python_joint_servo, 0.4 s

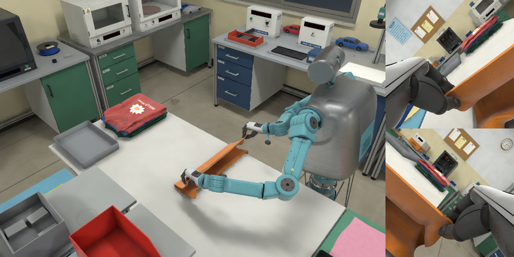R joints 55 -21 -89 91 -22 -104 79, 410 196 94, 48 5 -87, 87 9 49, 0, tips 15 38 125, 22 50 126, 4 49 126. L joints -27 56 48 85 -72 37 130, 425 653 95, 49 2 -87, -87 -3 -49, 0, tips 14 -37 125, 22 -48 125, 4 -47 125. Torso joints 249. Base. Camera -338 1391 1204, 55 -58 -60, -74 -67 -4
right.servo_j([0.962, -0.359, -1.548, 1.589, -0.385, -1.819, 1.371])
right.gripper.move(0.000)
right.move_thumb(0.015, 0.038, 0.125)
right.move_index(0.022, 0.050, 0.126)
right.move_middle(0.004, 0.049, 0.126)
left.servo_j([-0.474, 0.980, 0.833, 1.475, -1.261, 0.648, 2.275])
left.gripper.move(0.000)
left.move_thumb(0.014, -0.037, 0.125)
left.move_index(0.022, -0.048, 0.125)
left.move_middle(0.004, -0.047, 0.125)
torso.move(0.249)
base.move(0.000, 0.000, 0.000)

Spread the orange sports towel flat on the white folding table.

right.servo_j([1.153, -0.406, -1.442, 1.656, -0.106, -1.953, 1.349])
right.move_thumb(0.019, 0.072, 0.109)
right.move_index(0.019, 0.028, 0.114)
right.move_middle(0.005, 0.038, 0.119)
left.servo_j([-0.676, 1.110, 1.053, 1.544, -1.383, 0.760, 2.572])
left.move_thumb(0.019, -0.070, 0.109)
left.move_index(0.018, -0.028, 0.115)
left.move_middle(0.005, -0.037, 0.119)
